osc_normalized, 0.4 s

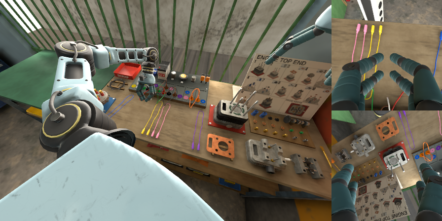R 547 -25 1226, 0 0 -100, 0 100 0, 112, tips 19 -66 131, 19 66 131, -19 66 131, -19 -66 131. L 343 423 931, -53 -29 -80, -49 87 1, 10, tips 19 13 131, 19 -13 131, -19 -13 131, -19 13 131. Base. Head 43 54. Camera 108 52 1399, 43 40 -81, 68 -74 0

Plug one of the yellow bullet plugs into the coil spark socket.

[0.001, -0.001, -0.002, 0.000, 0.000, 0.000, -1.00, 0.000, 0.000, 0.000, 0.000, 0.000, 0.000, 0.000, 0.000, 0.000, 0.000, 0.000, 0.000, -0.379, -0.340, -0.140, -0.168, 0.289, 0.045, 0.83, 0.000, 0.000, 0.000, 0.000, 0.000, 0.000, 0.000, 0.000, 0.000, 0.000, 0.000, 0.000, 0.000, 0.000, 0.000, 0.000, 0.000]
